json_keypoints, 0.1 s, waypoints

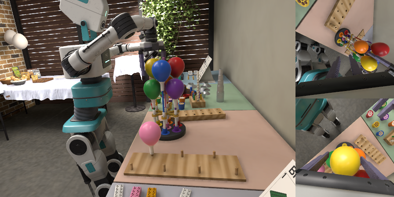R 413 -28 359, 0 2 -100, 83 55 1, 128. L 391 198 326, 2 -77 -64, 66 -47 58, 35. Base. Camera 438 -1183 550, -6 96 -29, 100 4 -8
{"right": {"points": [412.7, -30.2, 478.6, 350.9, -68.9, 357.9, 474.1, 13.1, 359.3]}, "left": {"points": [389.4, 289.6, 403.2, 409.8, 184.4, 342.4, 373.0, 210.6, 310.1]}, "base": [0.0, 0.0, 0.000]}

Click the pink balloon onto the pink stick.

{"right": {"points": [413.2, -29.5, 478.5, 351.3, -68.3, 357.9, 474.5, 13.7, 359.1]}, "left": {"points": [389.5, 289.2, 403.6, 409.7, 184.3, 342.3, 373.0, 210.7, 310.1]}, "base": [0.3, 0.0, 0.000]}
